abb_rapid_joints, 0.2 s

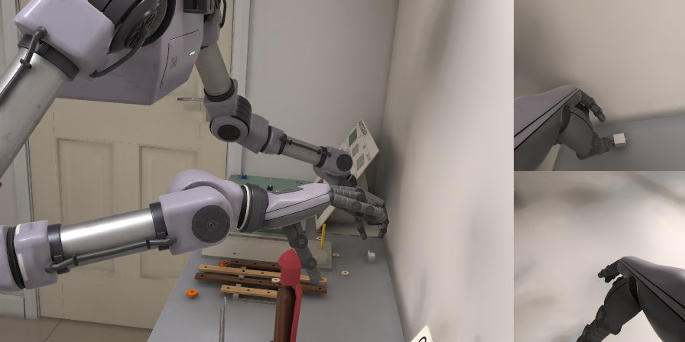R joints -35 30 140 -161 20 168, 351 -149 346, 70 8 -71, 60 48 64, 96, tips 15 -12 123, 26 105 124, 5 106 125, -16 106 122, -40 102 103. L joints 6 34 61 57 -32 -6, 479 543 67, 15 -25 -96, -94 -33 -6, 16, tips 15 -25 125, 22 -68 126, 5 -44 74, -11 -40 66, -27 -37 59. Torso joints 579. Base. Camera 296 -897 690, -9 95 -31, 99 11 6
T_ROB_R: MoveAbsJ [-35.4,29.8,140.4,-161.3,20.4,168.3], vmax, fine, tool0;
T_ROB_R: g_MoveTo 96.0;
T_ROB_R: Set_thumb [15.0,-12.1,123.1];
T_ROB_R: Set_index [25.9,105.5,124.4];
T_ROB_R: Set_middle [5.0,106.4,125.3];
T_ROB_R: Set_ring [-16.1,106.2,121.7];
T_ROB_R: Set_little [-39.7,102.0,103.2];
T_ROB_L: MoveAbsJ [6.2,34.3,61.0,57.2,-31.9,-6.0], vmax, fine, tool0;
T_ROB_L: g_MoveTo 16.1;
T_ROB_L: Set_thumb [15.1,-24.8,124.5];
T_ROB_L: Set_index [22.4,-68.1,125.6];
T_ROB_L: Set_middle [5.0,-43.7,74.2];
T_ROB_L: Set_ring [-11.3,-40.0,65.6];
T_ROB_L: Set_little [-27.0,-37.2,59.4];
Set_torso [578.7];
Set_base [0.0,0.0,0.0];

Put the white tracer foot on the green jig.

T_ROB_R: MoveAbsJ [-35.4,29.9,140.4,-161.4,20.5,168.6], vmax, fine, tool0;
T_ROB_R: Set_index [25.9,105.4,124.4];
T_ROB_R: Set_middle [5.0,106.3,125.3];
T_ROB_R: Set_ring [-16.1,106.2,121.8];
T_ROB_L: MoveAbsJ [7.1,32.5,58.2,58.9,-30.0,-9.6], vmax, fine, tool0;
T_ROB_L: g_MoveTo 16.0;
T_ROB_L: Set_thumb [15.0,-24.4,124.4];
T_ROB_L: Set_index [22.7,-68.7,125.1];
T_ROB_L: Set_middle [5.0,-43.7,74.3];
T_ROB_L: Set_ring [-11.5,-40.2,65.7];
T_ROB_L: Set_little [-27.2,-37.1,59.4];
